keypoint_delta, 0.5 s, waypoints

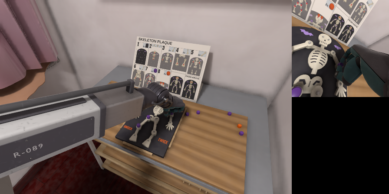R 88 574 526, 0 100 -1, 72 0 69, 0, tips 18 34 104, 19 60 104, 7 33 77, -8 29 70, -17 31 62. Base. Camera 1382, -4 66 75, 100 6 0

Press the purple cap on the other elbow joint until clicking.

R515484502496501496503501502t500499500i500501500m500500500r500501499l500500500 B500500500
